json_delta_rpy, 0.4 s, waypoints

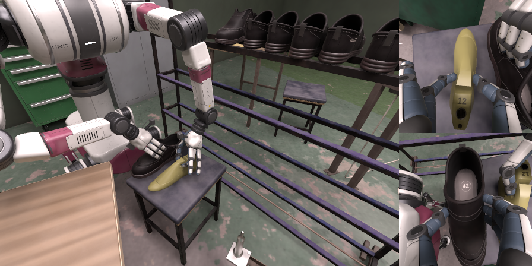R 384 96 557, -1 56 -83, 100 1 -1, 65, tips 0 -41 145, 23 40 146, 0 41 147, -23 43 147. L 513 140 532, -8 -59 -80, -99 13 0, 28, tips 0 22 144, 23 -96 135, 0 -24 146, -23 -96 134. Camera 1006 -220 1120, -58 56 -59, 70 72 -1

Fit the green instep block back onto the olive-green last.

{"right": {"position": {"x": -0.4, "y": -0.3, "z": 0.4}, "rotation": {"roll": 0.1, "pitch": 0.0, "yaw": 0.0}, "grip": 0.39, "thumb": {"thumb_x": 0.0, "thumb_y": 41.4, "thumb_z": -13.1}, "index": {"index_x": 0.0, "index_y": -24.5, "index_z": -5.2}, "middle": {"middle_x": 0.0, "middle_y": -23.7, "middle_z": -4.8}, "ring": {"ring_x": 0.0, "ring_y": -24.2, "ring_z": -3.3}}, "left": {"position": {"x": 0.1, "y": -0.2, "z": 6.4}, "rotation": {"roll": 0.0, "pitch": 0.1, "yaw": 0.0}, "grip": 0.07, "thumb": {"thumb_x": 0.0, "thumb_y": -28.3, "thumb_z": -13.0}, "index": {"index_x": 0.0, "index_y": 7.0, "index_z": 5.0}, "middle": {"middle_x": 0.0, "middle_y": 41.6, "middle_z": -22.0}, "ring": {"ring_x": 0.0, "ring_y": 10.9, "ring_z": 7.0}}}
